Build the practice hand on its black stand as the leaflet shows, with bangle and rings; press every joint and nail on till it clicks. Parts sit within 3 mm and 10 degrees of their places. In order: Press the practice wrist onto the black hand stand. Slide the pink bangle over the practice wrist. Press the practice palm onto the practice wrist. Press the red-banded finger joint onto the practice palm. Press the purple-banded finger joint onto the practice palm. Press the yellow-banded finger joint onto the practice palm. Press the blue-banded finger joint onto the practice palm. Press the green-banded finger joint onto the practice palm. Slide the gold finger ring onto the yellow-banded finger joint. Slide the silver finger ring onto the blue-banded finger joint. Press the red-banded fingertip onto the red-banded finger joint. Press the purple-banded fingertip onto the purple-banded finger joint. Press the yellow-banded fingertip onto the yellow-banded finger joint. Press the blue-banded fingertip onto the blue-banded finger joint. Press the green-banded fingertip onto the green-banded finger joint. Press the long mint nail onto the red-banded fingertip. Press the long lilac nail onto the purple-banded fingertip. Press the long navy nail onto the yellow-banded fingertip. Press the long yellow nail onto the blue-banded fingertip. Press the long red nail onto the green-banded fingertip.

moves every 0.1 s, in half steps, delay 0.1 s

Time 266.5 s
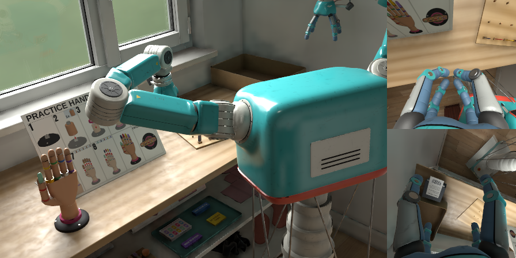C527 R615617662500600500406500465126t500427623i572500623m500572623r428500623e674586624 L472654572507600505518493598016t500515623i515500623m500485623r486500623e436608504

L574524570497504503500
L574526570499504502500
L576526570499504504500
L576526568499504504500
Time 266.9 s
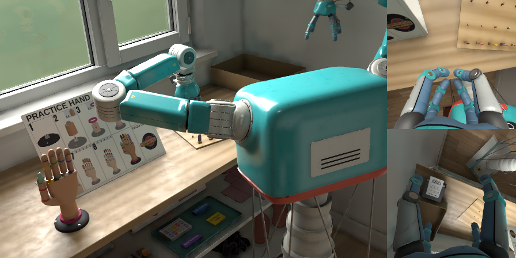C527 R615617662500600500406500465126t500427623i572500623m500572623r428500623e674586624 L488661588505600503521496598016t500515623i515500623m500485623r486500623e433621539

L574526568499504502500
L574526568499504502500
L574526568499504502500
L571530567499502502500
